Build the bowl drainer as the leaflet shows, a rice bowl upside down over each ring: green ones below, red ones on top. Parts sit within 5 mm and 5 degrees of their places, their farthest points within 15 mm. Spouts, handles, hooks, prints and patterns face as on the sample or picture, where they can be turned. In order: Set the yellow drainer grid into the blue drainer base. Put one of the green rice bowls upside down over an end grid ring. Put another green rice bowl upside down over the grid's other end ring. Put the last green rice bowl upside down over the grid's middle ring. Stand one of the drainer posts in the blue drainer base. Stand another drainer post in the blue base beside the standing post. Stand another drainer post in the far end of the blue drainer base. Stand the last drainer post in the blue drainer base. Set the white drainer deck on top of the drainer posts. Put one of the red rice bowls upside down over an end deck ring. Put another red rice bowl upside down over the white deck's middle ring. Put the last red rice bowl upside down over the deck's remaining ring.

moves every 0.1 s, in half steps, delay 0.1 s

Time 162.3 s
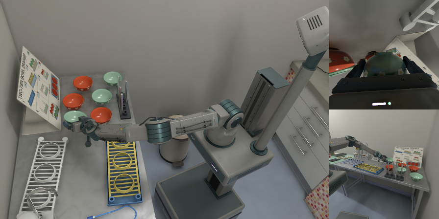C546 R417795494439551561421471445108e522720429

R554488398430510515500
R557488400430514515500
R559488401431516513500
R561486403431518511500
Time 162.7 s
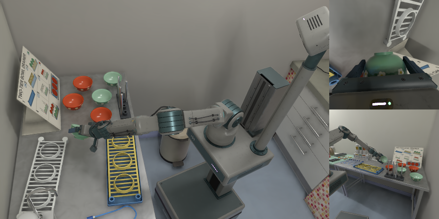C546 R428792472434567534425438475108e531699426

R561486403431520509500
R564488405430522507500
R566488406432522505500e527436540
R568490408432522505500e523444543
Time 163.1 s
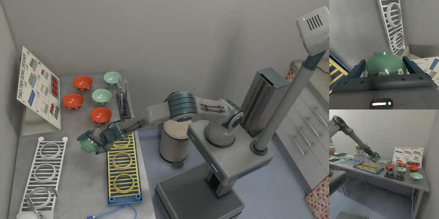C546 R442789451431572508430431520108e539682430

R571490410432520505500e519456540
R575492411432516503500e510466539
R575496415430514503500
R578498417427512502500
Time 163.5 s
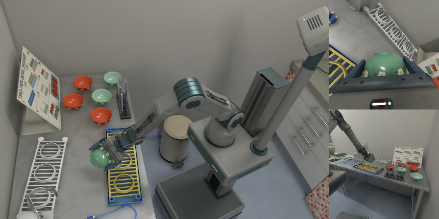C546 R455787434428568486438446557108e544672438

R576498421429508501500
R568498432437502500500
R555500449449500500500
R533500468467500499500
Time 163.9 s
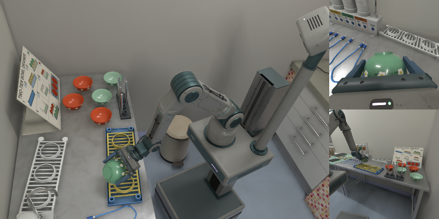C546 R472787417425553460444482581108e541672443

R517500481482498499500
hold
R502502500
hold
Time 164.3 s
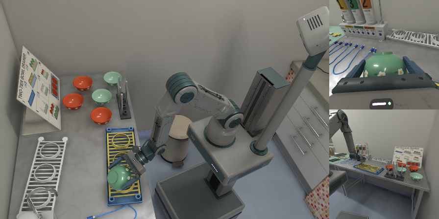C546 R479787410426543449443500582108e537675445

R500500500
hold
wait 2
R500510500498500500508
R500524502
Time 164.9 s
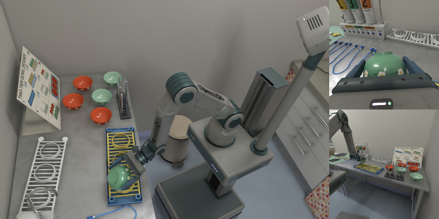C546 R479787410426543449443500582108e537675444

R498530502500500500500
R500528502
R505524503
R509520505
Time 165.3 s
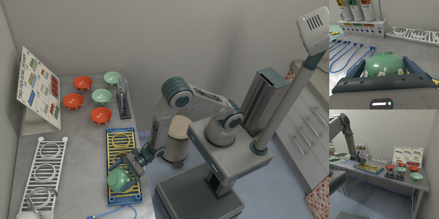C546 R478792411426543449443500582109e534680443

R511516508
R516518512
R516520512
R516522512
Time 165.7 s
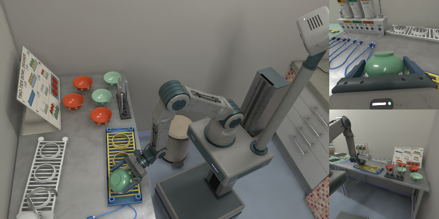C546 R481796412426543448443500582109e531684442

R514524510
R511522508
R509518507
R505514503
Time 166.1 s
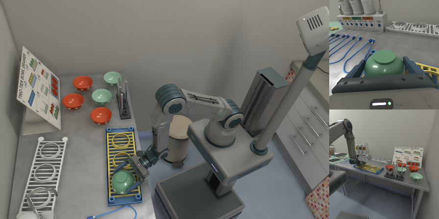C546 R484801414426543449443500582109e528688442

hold
hold
hold
hold
